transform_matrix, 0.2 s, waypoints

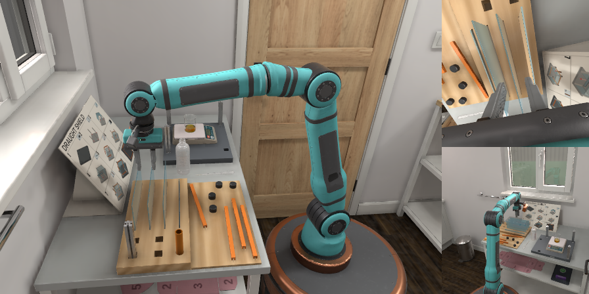R 650 391 985, 0 -1 -100, 90 43 0, 34. Base. Camera 154 1159 1572, 27 -82 -50, -95 -33 2
matrix: -0.428 0.904 0.000 0.650 0.904 0.428 -0.006 0.391 -0.006 -0.003 -1.000 0.985; gripper: 0.034
base: 0.000 0.000 0.000

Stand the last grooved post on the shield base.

matrix: -0.428 0.904 -0.002 0.632 0.904 0.428 0.000 0.453 0.001 -0.002 -1.000 0.985
